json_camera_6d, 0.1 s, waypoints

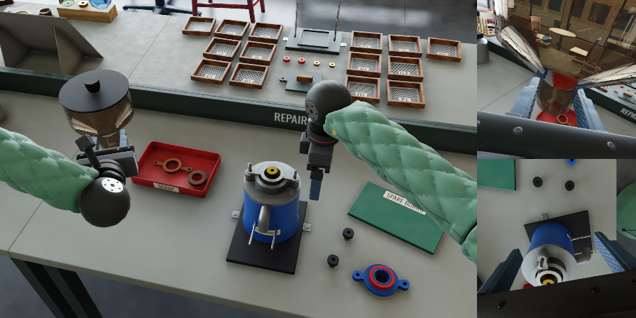R 177 38 994, 3 69 72, -24 71 -66, 103. L -276 -45 952, -19 -58 79, 98 -17 11, 47. Base. Camera 1016, -4 -69 -72
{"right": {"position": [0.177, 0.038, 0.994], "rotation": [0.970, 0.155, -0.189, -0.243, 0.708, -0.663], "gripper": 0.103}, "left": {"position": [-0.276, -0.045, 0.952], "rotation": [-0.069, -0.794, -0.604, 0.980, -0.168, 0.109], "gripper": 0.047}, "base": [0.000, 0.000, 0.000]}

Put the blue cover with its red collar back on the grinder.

{"right": {"position": [0.249, 0.107, 0.993], "rotation": [0.966, 0.161, -0.202, -0.255, 0.704, -0.662], "gripper": 0.102}, "left": {"position": [-0.276, -0.045, 0.953], "rotation": [-0.070, -0.793, -0.605, 0.980, -0.169, 0.108], "gripper": 0.037}, "base": [0.000, 0.000, 0.000]}
